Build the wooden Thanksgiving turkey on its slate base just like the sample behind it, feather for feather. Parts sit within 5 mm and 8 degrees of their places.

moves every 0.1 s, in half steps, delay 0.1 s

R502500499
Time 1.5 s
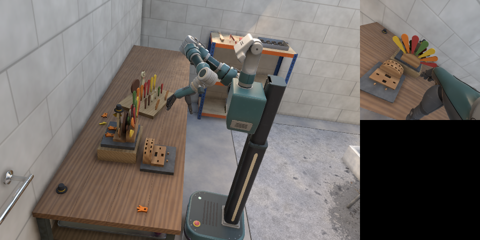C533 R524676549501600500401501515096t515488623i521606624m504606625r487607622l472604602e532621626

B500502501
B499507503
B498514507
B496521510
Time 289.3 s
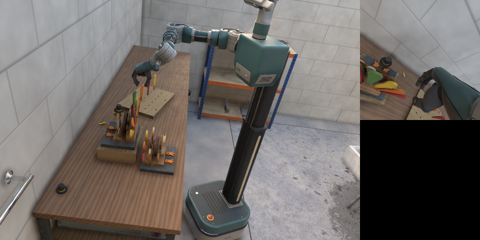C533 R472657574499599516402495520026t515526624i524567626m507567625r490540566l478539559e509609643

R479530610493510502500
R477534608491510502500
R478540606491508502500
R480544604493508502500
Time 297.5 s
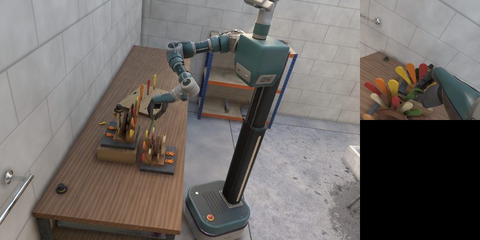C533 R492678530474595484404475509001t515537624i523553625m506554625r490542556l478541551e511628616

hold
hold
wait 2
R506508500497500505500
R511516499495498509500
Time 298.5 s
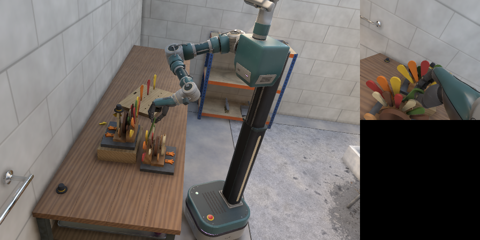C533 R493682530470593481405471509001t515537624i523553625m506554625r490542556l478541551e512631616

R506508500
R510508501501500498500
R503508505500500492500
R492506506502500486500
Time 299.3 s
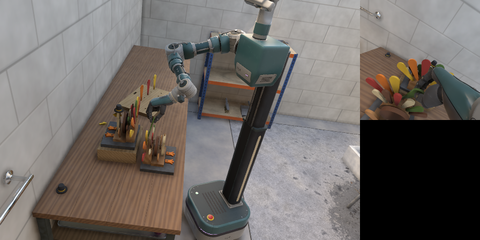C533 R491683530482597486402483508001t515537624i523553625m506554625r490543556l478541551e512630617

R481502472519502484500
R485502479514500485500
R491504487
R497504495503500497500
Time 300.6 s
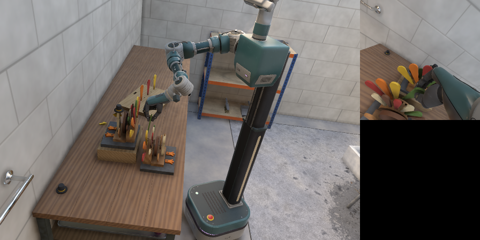C533 R490678528483598490402484509001t515537624i523553625m506554625r490543556l478541551e511626612

R519506513487500517500
R511512507493500511500
hold
R504504499
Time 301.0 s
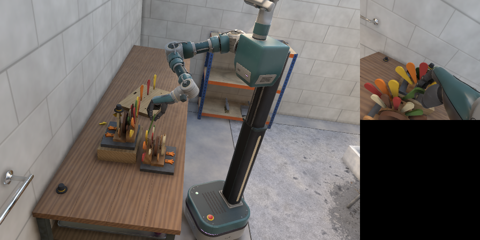C533 R492680530473595482404475511001t515537624i523553625m506554625r490543556l478541551e511628616

hold
hold
hold
R507508498502502499500
R509516496506502500500
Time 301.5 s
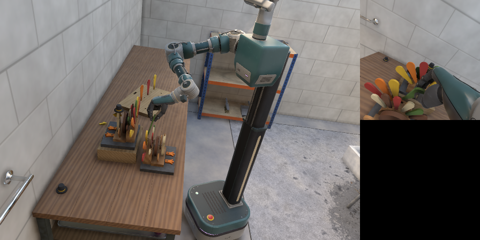C533 R492680530473595482404475511001t515537624i523553625m506554625r490543556l478541551e511629616

R509518496
R505512497
R504508499
R504506501
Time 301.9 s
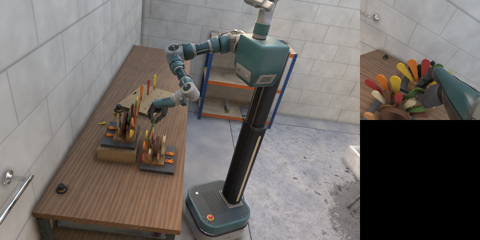C533 R493683530473595485404475511001t515537624i523553625m506554625r490543556l478541551e512630614

R508504500
R510502501501500498500
R505502503500500492500
R495500505500500485500
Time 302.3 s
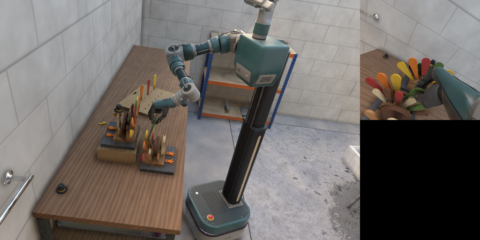C533 R494684530474595485404476511001t515537624i523553625m506554625r490543556l478541551e512631614

R485498500507502481500
R482496491513502481500
R481496478519502482500
R479498471521502483500
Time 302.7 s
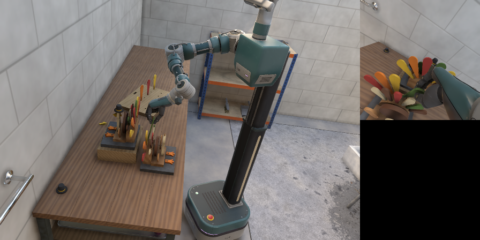C533 R491684530486599490401487511001t515537624i523553625m506554625r490543556l478541551e512630614

R481500472519500484500e505484452
R483502477514500487500e504484462
R490500489
R497498495502500499500
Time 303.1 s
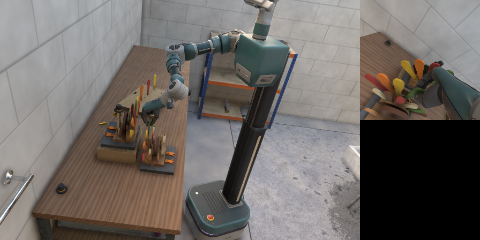C533 R488684525497600502401496511001t515537624i523553625m506554625r490543556l478541551e513627605

hold
R502498499500500500500
hold
hold
R502510499
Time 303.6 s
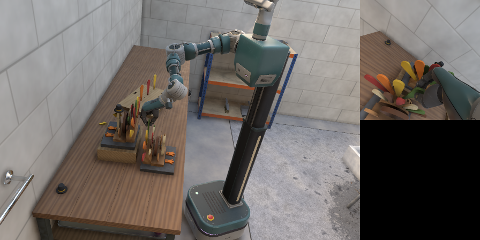C533 R487684525497600502401497511001t515537624i523553625m506554625r490543556l478541551e513626604

R502518499
R502522499
R502516499t501514495i499493497m499494497
R504510499t500505499i500497499m500498499
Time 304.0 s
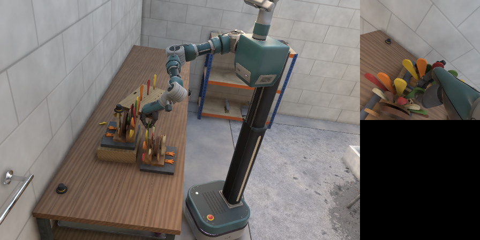C533 R487687525497600502401497511001t515537624i523553625m506554625r490543556l478541551e513628604

R504504499t500499500i500501500m500501500
Rt500499500m500501500
Rt500499500i500502500m500502500
Rt500498500i500503500m500502500
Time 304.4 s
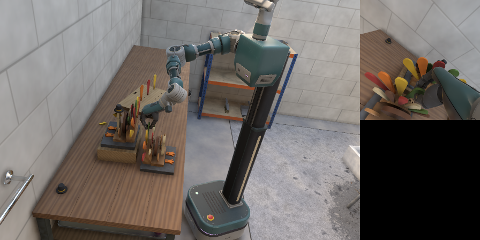C533 R487688525497600502401497511004t514535624i524554626m506555625r490543556l478541551e514629604

Rt500495500i499507500m500506500r500499501l500499501
Rt501492500i500510500m500509500r500498504l501498503
Rt501495500i500508500r500499503l501498505
Rr500499507
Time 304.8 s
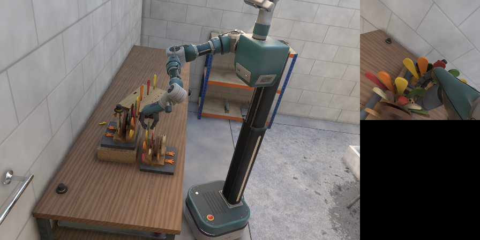C533 R487688525497600502401497511018t515529624i523562625m506563625r490541559l478540553e514629604

hold
Rr500499505l500501503
Rr500500502
Rr500500502l500500502
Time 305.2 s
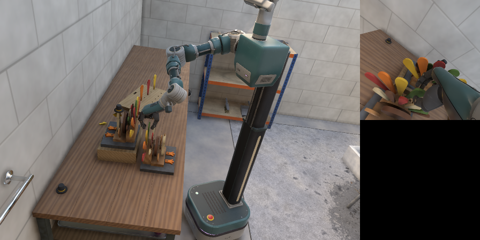C533 R487688525497600502401497511022t515528624i524565625m506565625r490540565l479540557e514629604

Rr500500501
Rl500500501
Rl501500501
hold
R502486499t500498500i500502500m500502500
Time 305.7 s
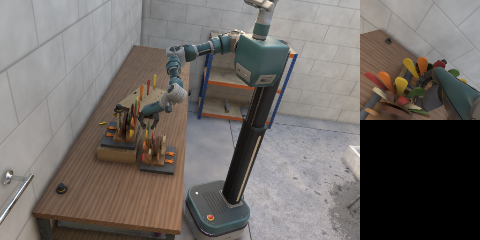C533 R487688525497600502401497511022t515528624i524565625m506565625r490540566l479539559e514629604

R505464497
R504434501
R506410508e487456511
R503398526500502500500e483446526
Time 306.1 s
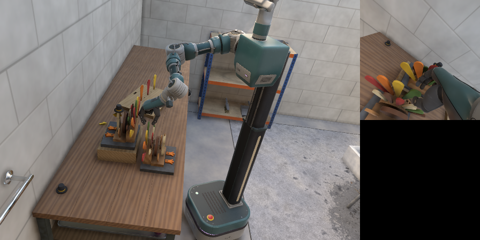C533 R488680525497600502401497511026t515526624i524567625m506567625r490540566l479539559e513626604

R503402551500504500500e481450547
R500422577e483464572
R497442596500504500500e486474589
R496462607500504500500e492482599
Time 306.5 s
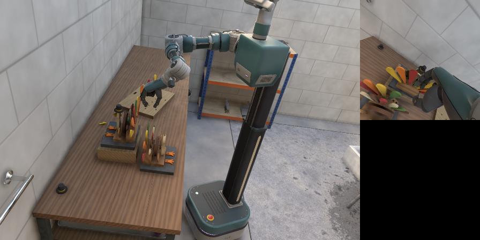C533 R487661539497600502401496513026t515526624i524567625m506567625r490540566l479539559e508615618

R495478612500506500500e499488603
R496490613501506498500
R495496612501506498500
R495502612502506501500
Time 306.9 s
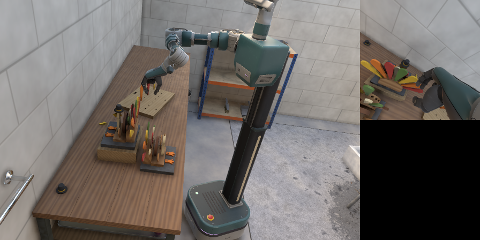C533 R486658559497600501401497516026t515526624i524567625m506567625r490540566l479539559e508614635

R494506614502506501500e530494612
R494510614500506500500
R494514614500506500500
R495516612500506500500
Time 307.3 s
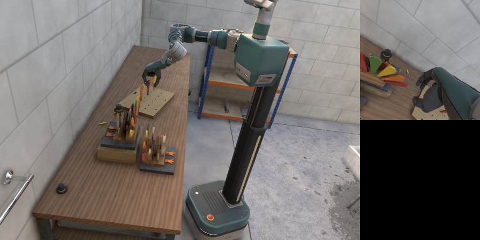C533 R484660582497600501402496520026t515526624i524567625m506567625r490540566l479539559e514613657

R495518611500506500500
R495520611500506500500
R495524612502506501500e573488592
R495524612500508500500e575482582
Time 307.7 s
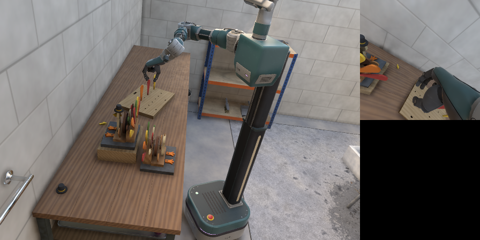C533 R482664608497600501403496525026t515526624i524567625m506567625r490540566l479539559e529613682

R495524611500508500500
R493526610500506500500
R493528610500506500500
R493530610500506500500
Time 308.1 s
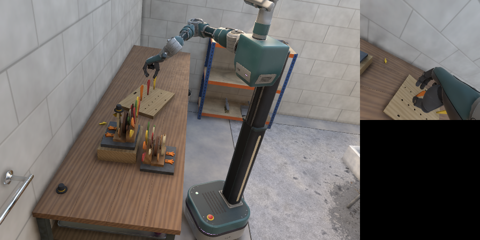C533 R480669628497600501404497529026t515526624i524567625m506567625r490540566l479539559e541610692

R495532611499506502500
R493534610499506502500
R494534608499506502500
R494536606
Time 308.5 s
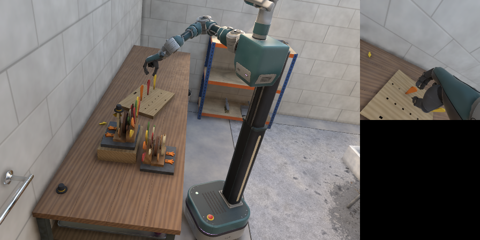C533 R478676650497600501406497533026t515526624i524567625m506567625r490540566l479539559e555607702

R494538606500504500500
R494542606500504500500
R493548604500504500500
R496552590502504501500
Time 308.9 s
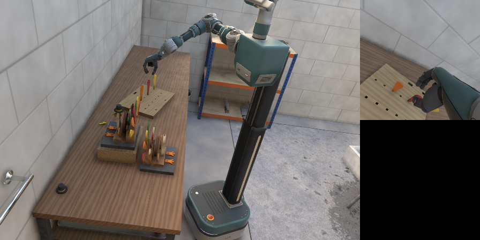C533 R476684672497600500407497535026t515526624i524567625m506567625r490540566l479539559e564604705

R496550569501504502500
R499546543
R499538520
R501524504
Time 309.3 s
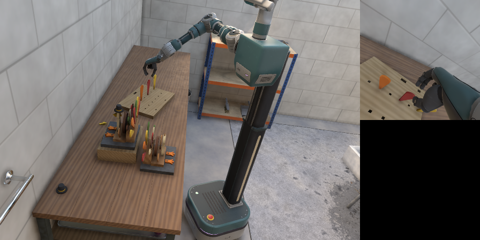C533 R475695685496600501407496537026t515526624i524567625m506567625r490540566l479539559e565604706

hold
hold
R505498497500500500500
hold
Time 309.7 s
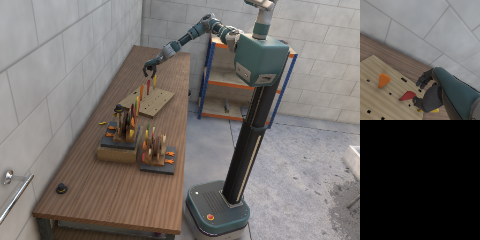C533 R474697685496600501407496537026t515526624i524567625m506567625r490540566l479539559e563604705

hold
hold
R500528500
R500556500t500502500i500498500m500498500
R500562500t500505499r500500499
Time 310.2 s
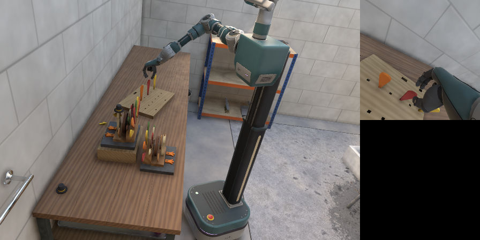C533 R474700685496600501407496537026t515526624i524567625m506567625r490540566l479539559e562605705

R500544500t500502500
R502522499t500505499i500497499m500498499
R504508499t501510497i499494498m500495498r500500497l500500498
Rt500499500i500501500m500500501r500500501l500499500
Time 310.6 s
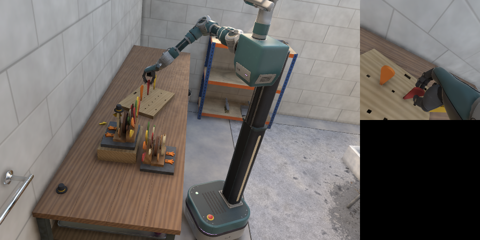C533 R474708685496600501407496538018t515531624i524564625m506564625r490540566l479539559e558608703

Rt499498501i500500501m500500501r500500501l500500501
Rt499498502i501499501m500497501
Ri500496500m500495500
Rt500504500i500495500m500495500
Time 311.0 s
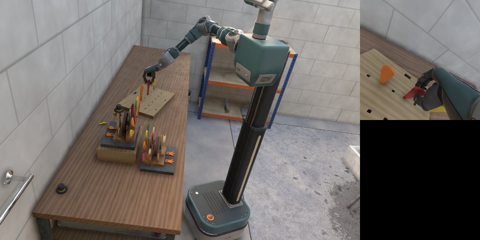C533 R474708685496600501407496538015t515532624i524562625m506561625r490540566l479539560e558608703

Rt500505500i500495500m500495500
Ri500495500m500495500
Rt500504500i500495500m500495500
Rt500504500i500495500m500495500
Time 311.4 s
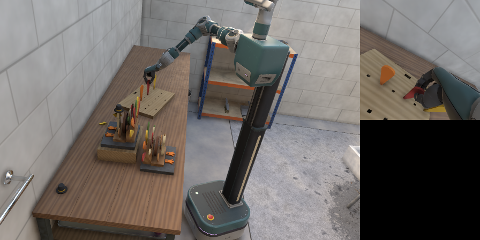C533 R474708685496600501407496538004t515536624i524556625m506555626r490540566l479539560e558608703

Rt500501499i500499499m500499499
Rt501509497i499497498m500497498r500500499l500500499
Rt502517494i498494497m499494496r500500497l500500497
Rt502520492i498491497m499491495l501500497
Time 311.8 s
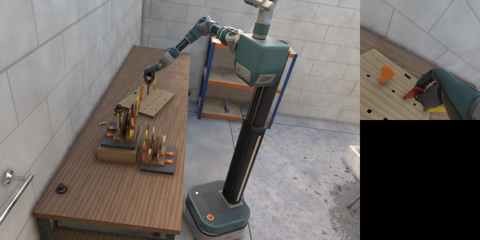C533 R474708685496600501407496538002t515537624i524555625m506554625r490540566l479539559e558608703

Rr500500497
Ri498490496m500490495r500500497l501501498
Rt502518493l500500498
Rr500500497l500500498
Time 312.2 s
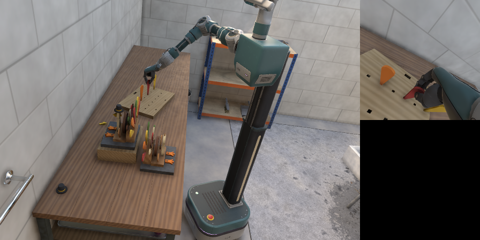C533 R474708685496600501407496538001t515538624i524554625m507554625r490540561l479540555e558608703

Rr500500497l500500498
hold
R502484499r500501497l500501498
R502462499
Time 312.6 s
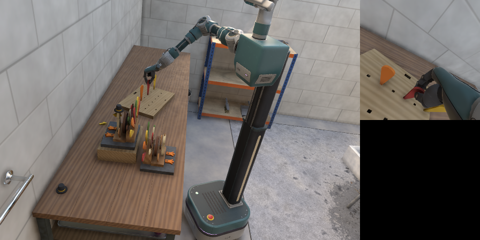C533 R474708685496600501407496538001t515538624i524554625m507554625r490540559l479540553e558608703

R502434492
R507410483499500502500i498492497r500501499l500501499
R510408457497498503500
R516428424495496505500
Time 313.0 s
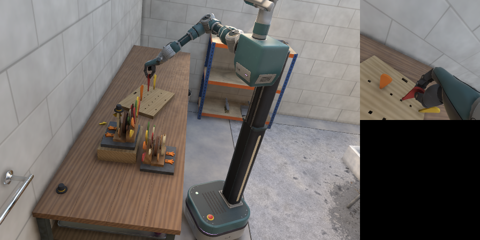C533 R474694683495600500407495537001t515538624i524554625m507554625r490541557l478541552e563605705

R519452398493494504500r499501499l500500499e503504503
R520464387492494506500e492510498
R521472385490494508500e483510495
R523476384489492510500e475508491
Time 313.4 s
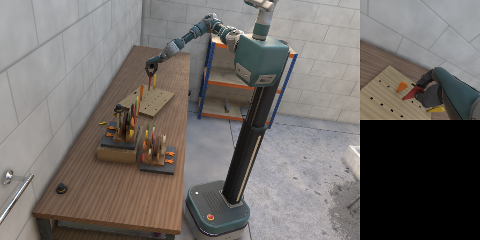C533 R478685663491600496406493534001t515538624i524554625m507554625r490542556l478542551e565604706

R525480385487492509500e470512490
R525482385487492509500
R523484384487492509500
R523486384487490511500
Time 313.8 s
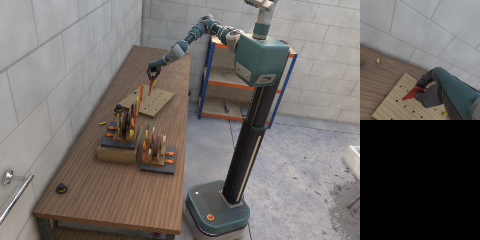C533 R482681640485598487405490530001t515538624i524554625m507554625r490542556l478542551e559606703

R523486384487490511500
R523488384485490510500e444520468
R521490383485490510500
R521490385485490510500
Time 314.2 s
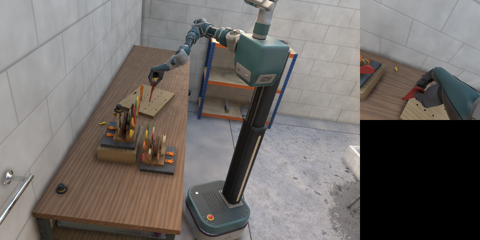C533 R486678617480595476404486525001t515538624i524554625m507554625r490542556l478542551e548612698

R523494384485490508500
R523492384485492510500
R521494383485492510500e436536431
R521496383485492508500
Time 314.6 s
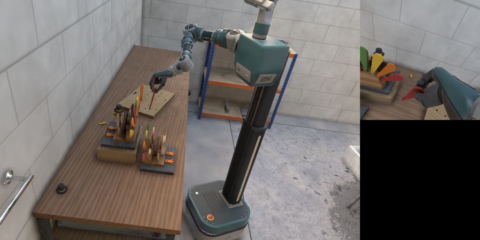C533 R490677593475590466404481521001t515538624i524554625m507554625r490542556l478542551e535619687

R517498382487492509500
R519502383488492507500
R519504383490494508500e453542405
R515508384490494506500e459538400
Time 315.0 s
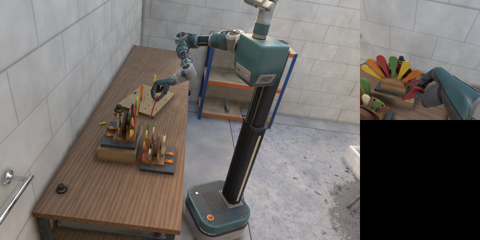C533 R493677570473586456404478517001t515538624i524554625m507554625r490542556l478542551e524627670

R510516393492494506500e469536407
R506528410e482536423
R501530436495498503500e493528442
R498528462
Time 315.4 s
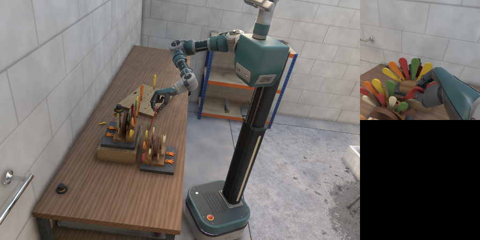C533 R494681549471583452404476515001t515538624i524554625m507554625r490542556l478542551e517635651

R498520485
hold
hold
R502498499
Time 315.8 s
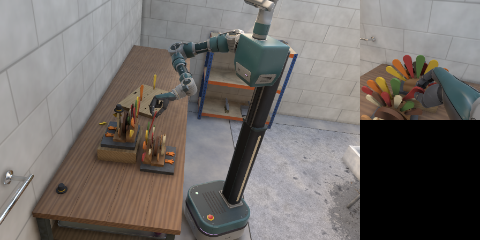C533 R493684546471582450404476515001t515538624i524554625m507554625r490542556l478542551e517638646

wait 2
R505506495499500502500
R510514494498500506500
R510516492
R505512495
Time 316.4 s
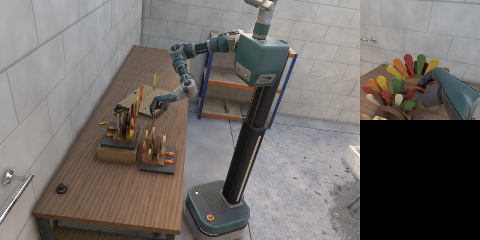C533 R494686545469581450405473515001t515538624i524554625m507554625r490542556l478542551e517639646

R501506496
R503506497
R509504496
R513502499
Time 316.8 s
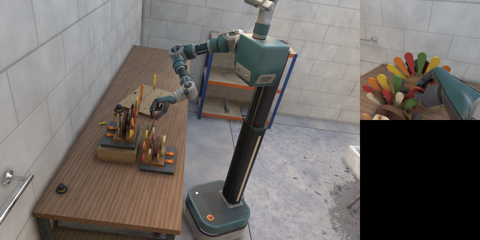C533 R494688545469581450405473515001t515538624i524554625m507554625r490542556l478542551e518641645

R505502503502498494500
R494502507502496486500
R484496500507494481500
R480492490513496483500e482466491
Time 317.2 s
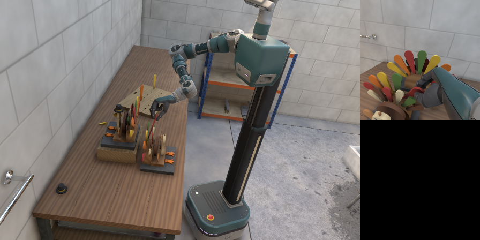C533 R494688546475583450403479514001t515538624i524554625m507554625r490542556l478542551e518640646

R479488480519496482500
R480490474521496483500
R480490474519496484500
R483492479514496487500
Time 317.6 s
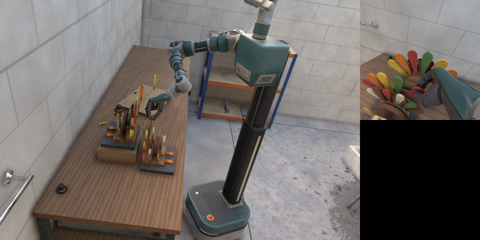C533 R490687542487591460401490509001t515538624i524554625m507554625r490542556l478542551e514634642

R491494487508498492500
R500496494503498497500
R502498499
Rt503519493r500501500
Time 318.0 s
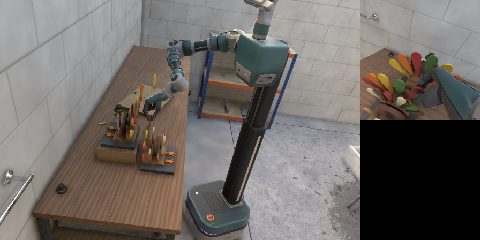C533 R488686540492593465400494507001t515538624i524554625m507554625r490542556l478542551e513631638

hold
hold
R503508495
R503516490
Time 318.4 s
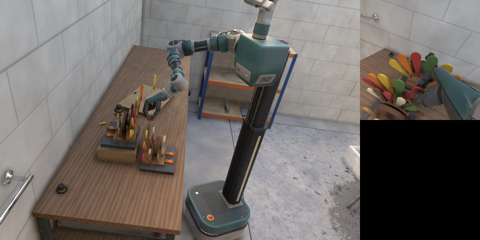C533 R488686540492593465400494506001t516538624i524554625m507554625r490543556l478542551e513631638

R503520490
R502516492t502514495i498493497m499493497
R503510497t501505499i499498499m499498499
Rt500499500i500501500m500501500
